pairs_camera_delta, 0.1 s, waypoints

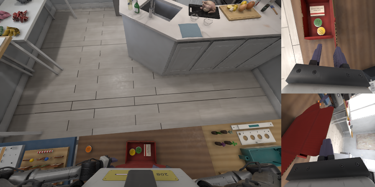R 77 432 532, -86 -14 49, -30 -64 -71, 0. L -180 467 623, 56 36 75, -24 93 -28, 36. Base. Head 0 69. Camera 955, 0 -36 -93

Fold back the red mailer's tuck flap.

R: position x=+2 y=-13 z=+38 rotation rx=-4.5 ry=-1.4 rz=+0.5 grip=+1 | L: position x=+0 y=+29 z=-22 rotation rx=-6.5 ry=+0.4 rz=-14.1 grip=+1 | base forward=+0 left=+0 turn_left=+0.0 | head pan=+1.0 tilt=-0.6
